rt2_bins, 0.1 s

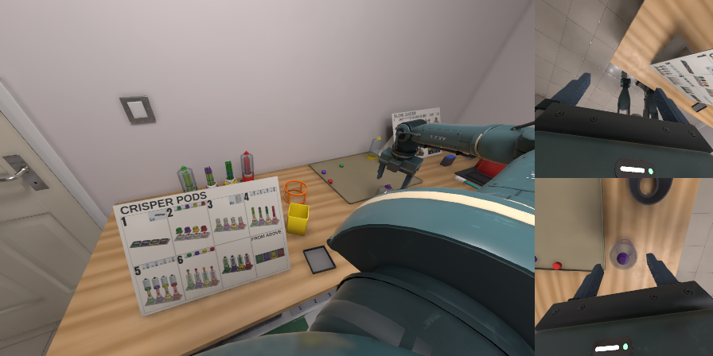R 195 -766 166, -3 -20 -98, -99 11 1, 76. L 472 236 385, 0 0 -100, 0 -100 0, 110. Base. Head -41 36. Camera 95 -57 570, 61 -53 -58, -66 -75 0

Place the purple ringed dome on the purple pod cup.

0 129 126 121 128 128 128 79 128 128 128 128 128 128 0 128 128 128 128 128
